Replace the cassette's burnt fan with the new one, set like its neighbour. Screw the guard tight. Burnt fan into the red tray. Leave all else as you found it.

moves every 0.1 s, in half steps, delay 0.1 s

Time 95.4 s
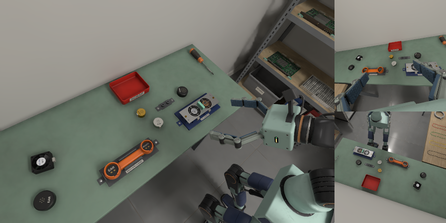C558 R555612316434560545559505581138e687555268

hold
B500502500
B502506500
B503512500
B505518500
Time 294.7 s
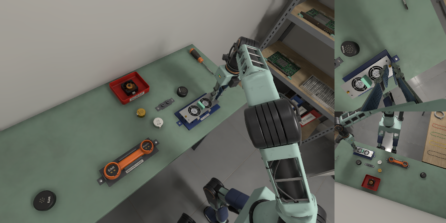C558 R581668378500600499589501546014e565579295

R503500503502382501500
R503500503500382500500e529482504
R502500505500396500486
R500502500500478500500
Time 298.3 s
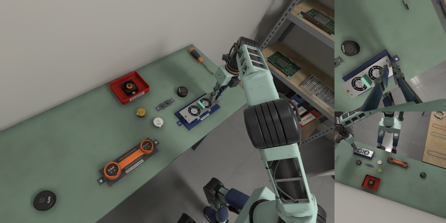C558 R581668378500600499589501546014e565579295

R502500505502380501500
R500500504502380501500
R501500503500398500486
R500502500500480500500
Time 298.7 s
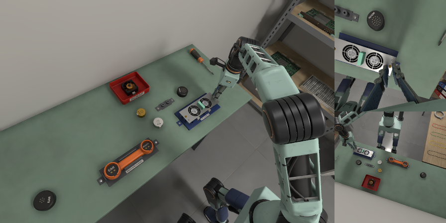C558 R582668379500600499521501598014e573574295

R501502498500568500500e473516496
R497502497500612500500
R497502497500620500500
R497502497498620499500
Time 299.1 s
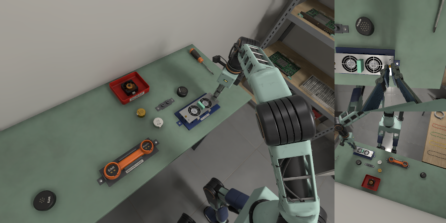C558 R582668379499600499563501578008e570576295

R496502498498620499500
R496502498498618499500
R496502500500604500510
R498500499500520500505
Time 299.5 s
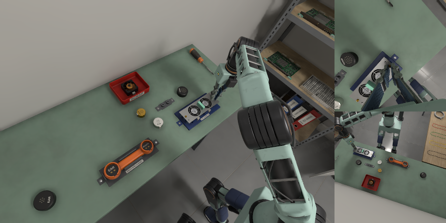C558 R581668378499600499600501501008e563581295

R503500499500432500500
R506502501501390498500
R505500503501382498500
R503500503500380500500
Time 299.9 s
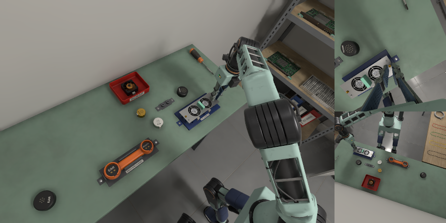C558 R581668378500600499588500547013e565579294

R502500505500382500500
R501500503500380500500
R501500503502396501487e525486503
R499502502502482501500
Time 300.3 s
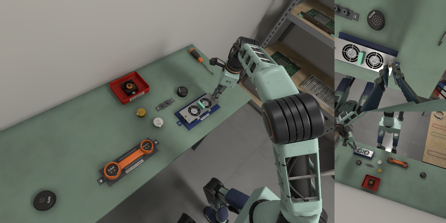C558 R582668379500600499520501598013e573574295

R499502497500570500500
R497502497498610499500
R497502497498618499500
R496502498500620500500
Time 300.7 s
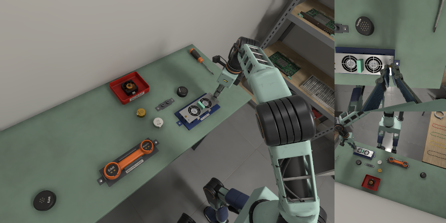C558 R582668378500600499563501578008e570576295

R496502498500620500500
R496502500500620500500
R496502500500602500510
R500500500500520500506
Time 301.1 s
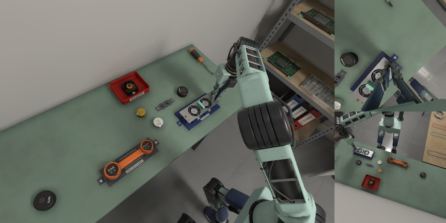C558 R581668378499600499600501500008e563581295

R502500501500430500500
R505500503500388500500
R504500502500380500500
R503500503500382500500
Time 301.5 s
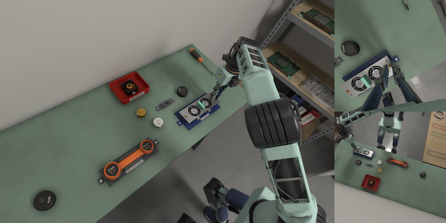C558 R581668378499600499589501546014e565579295

R503500503502380501500e528480502
R502500505502382501500
R501500503501396498486
R500502500500480500500
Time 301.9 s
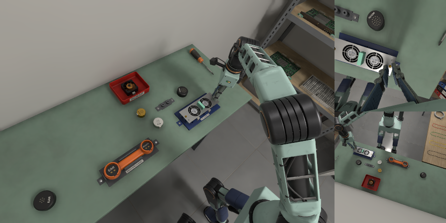C558 R582668379500600499520501598014e572575295

R499502497500570500500
R497502497500612500500
R497502497500620500500
R496502498500620500500
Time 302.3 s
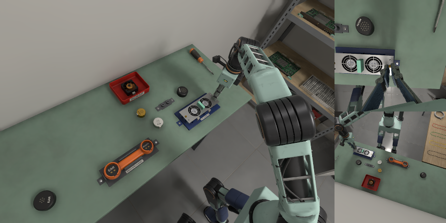C558 R582668378500600499563501577008e570576295

R496502498498620499500
R496502498498620499500
R496502500500610500500
R497502501500570500500
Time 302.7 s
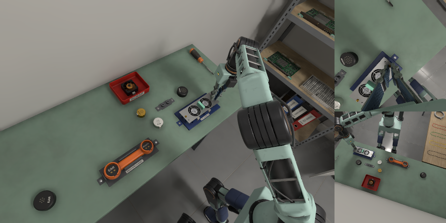C558 R581668378499600499600501500008e563581295

R498502499500526500500
hold
hold
R502500501500450500510
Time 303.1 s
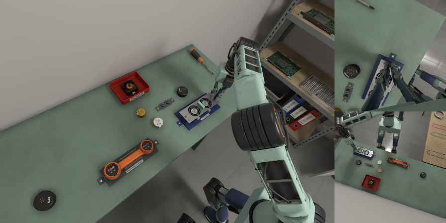C558 R581668378499600500598501479008e560584294

R504500500500400500506
R504500502500382500500
R504500502500382500500
R503500503500382500500e530478503
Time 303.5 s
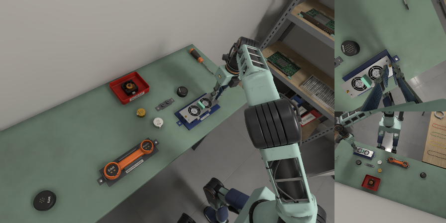C558 R581668378500600499588501547014e565579295

R503500503502380501500
R502500505502380501500
R501500503500398500486
R501502503500480500500
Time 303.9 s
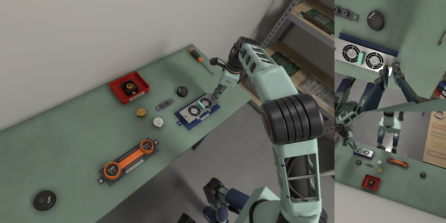C558 R582668379500600499521501598014e572574295

R499502497500568500500
R497502497500610500500
R497502497500618500500
R496502498498618499500
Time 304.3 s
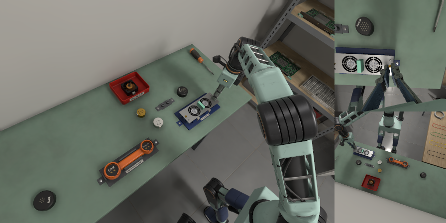C558 R582668378499600499563501577008e570575295

R496502498498620499500
R496502498498620499500e459536499
R496500500500602500510
R498500499501520498506
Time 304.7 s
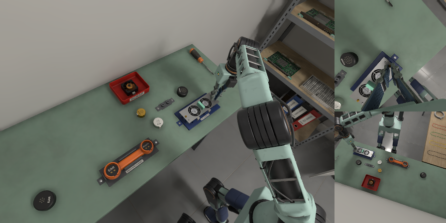C558 R581668378499600499600501500008e562582295

R503500499501432498500
R506500501500388500500
R505500503500380500500
R503500503500382500500
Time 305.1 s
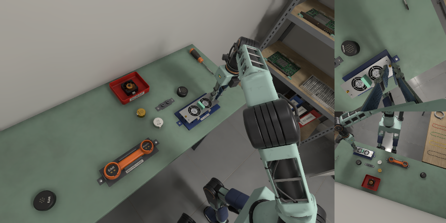C558 R581668378499600499589501546014e565580294

R503500503500380500500
R502500505502382501500
R501500503502396501486
R500502500500480500500
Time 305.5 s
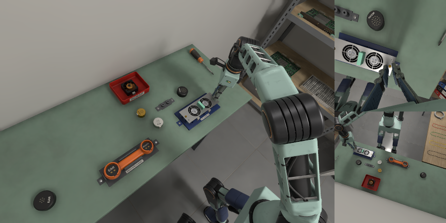C558 R582668379499600499521501598014e573574295

R499502497500568500500
R497502497500610500500
R495502496500620500500e458528496
R496502498500620500500
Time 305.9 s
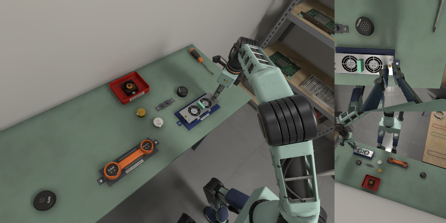C558 R582668378500600500564501577014e570575295

R496502498498618499500
R496502498498618499500
R496502500500610500500
R498502499500570500500
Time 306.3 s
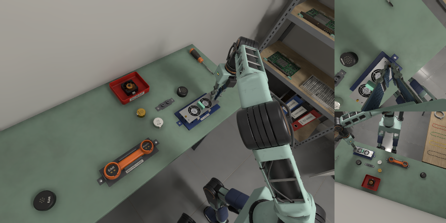C558 R581668378500600499600500499008e562582295

R498500499500524500500
hold
hold
R502500501500450500510
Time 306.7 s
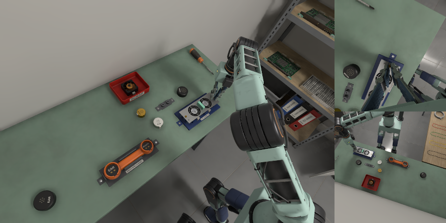C558 R581668378500600499598500479008e560584294

R504500500500400500507
R504500500500382500500
R504502502500382500500
R503502503500382500500
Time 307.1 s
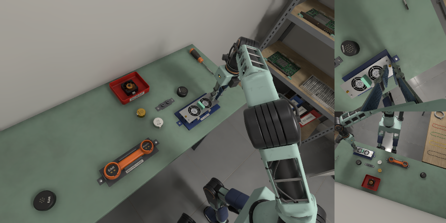C558 R581668378500600499589500546015e565579294

R505502504500380500500e531480505
R505502504500380500500
R501502503500396500485
R497502501500480500500
